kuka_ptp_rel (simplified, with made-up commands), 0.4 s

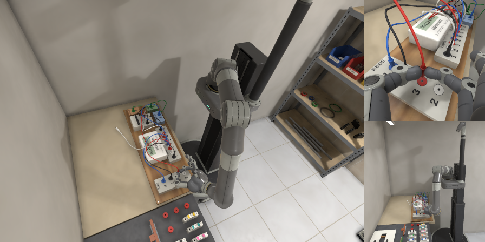R joints -60 73 6 87 -80 99 -134, 397 276 952, 38 -82 -43, -90 -43 2, 4, tips 0 -17 159, 30 93 177, 0 10 161, -30 93 177. Torso joints 960. Base. Camera 681 671 1952, -34 -55 -76, -90 41 11

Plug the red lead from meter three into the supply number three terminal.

PTP_REL {A1 -0.35, A2 1.36, A3 0.00, A4 -1.41, A5 0.10, A6 0.13, A7 0.00}
GRIP(0.0)
SET_index({index_x 0.0, index_y 1.0, index_z -0.6})
SET_ring({ring_x 0.0, ring_y 1.0, ring_z -0.8})
